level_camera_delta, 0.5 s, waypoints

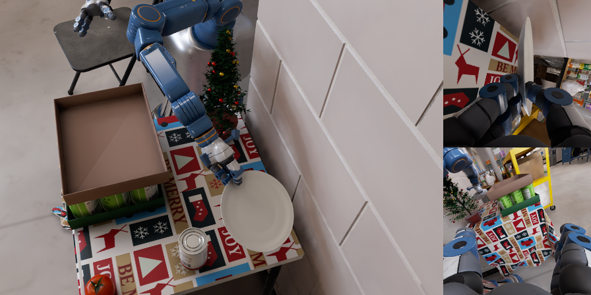R -434 930 1293, 17 18 -97, -91 40 -9, 115, tips 0 -72 116, 15 70 117, -15 70 117. L 60 913 605, 54 65 -53, 46 -76 -45, 0, tips 0 18 115, 15 -2 117, -15 -1 116. Camera 1081, 3 79 61, 100 -3 0

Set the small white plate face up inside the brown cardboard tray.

R500501500 L496488500495502495500t500482488i500510493m501508495
